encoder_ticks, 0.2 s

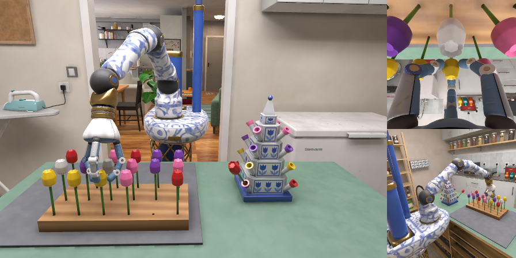R joints 7 50 -11 71 23 38 -88, 724 -130 155, 41 1 -91, 45 87 21, 32, tips 0 -24 146, 21 12 147, -21 12 147. Torso joints 585. Base. Camera 1293 88 452, -96 3 -28, 3 100 1
2129,2613,1927,2860,2306,2475,1047,32,0,-24,146,21,12,147,-21,12,147,585,0,0,2048

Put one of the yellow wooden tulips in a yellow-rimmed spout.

2129,2613,1927,2860,2306,2475,1047,14,0,-21,146,18,10,147,-16,9,147,585,0,0,2048
